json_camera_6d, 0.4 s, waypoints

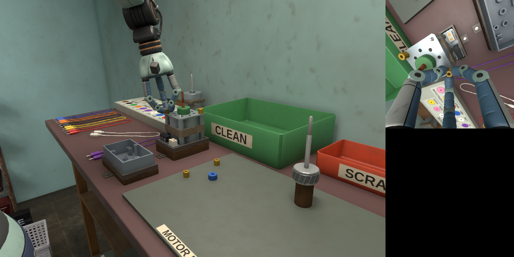R -75 -58 755, 22 94 27, -90 9 42, 8, tips 0 -14 146, 10 5 145, -10 4 146. Base. Camera 300, -5 -95 -31
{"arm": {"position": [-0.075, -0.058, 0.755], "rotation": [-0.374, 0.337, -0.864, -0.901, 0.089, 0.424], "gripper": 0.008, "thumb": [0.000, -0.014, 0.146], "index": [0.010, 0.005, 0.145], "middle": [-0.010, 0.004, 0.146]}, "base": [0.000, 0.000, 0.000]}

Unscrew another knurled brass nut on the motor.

{"arm": {"position": [-0.075, -0.058, 0.753], "rotation": [0.520, 0.126, -0.845, -0.827, 0.325, -0.460], "gripper": 0.000, "thumb": [0.000, -0.004, 0.141], "index": [0.002, -0.001, 0.141], "middle": [0.002, 0.002, 0.139]}, "base": [0.000, 0.000, 0.000]}
